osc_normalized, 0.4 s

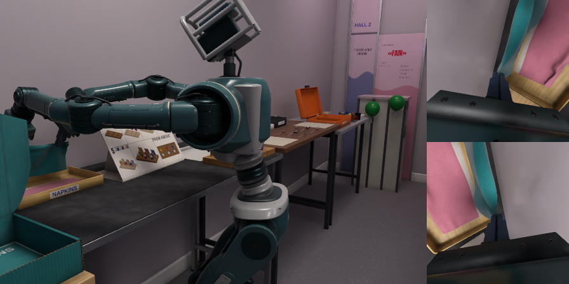R 681 -32 994, 53 -19 -82, 78 -27 57, 2. L 742 131 1009, 54 -20 -82, -77 27 -57, 2. Base. Camera -194 1153 1263, 23 -96 -19, -97 -23 0

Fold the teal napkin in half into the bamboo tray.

[0.021, 0.002, -0.063, 0.000, 0.000, 0.000, 1.00, 0.019, 0.001, -0.063, 0.000, 0.000, 0.000, 1.00, 0.000, 0.000, 0.000]
